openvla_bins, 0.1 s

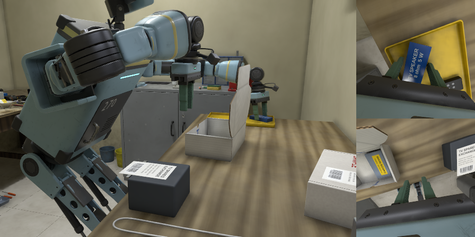R 24 -38 830, -1 97 22, -38 20 -90, 32. L 408 -9 1430, 12 99 10, -75 16 -65, 62. Base. Camera 353, 0 -97 -24

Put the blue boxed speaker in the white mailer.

128 128 128 128 128 128 73 128 128 128 128 128 128 129 128 128 128
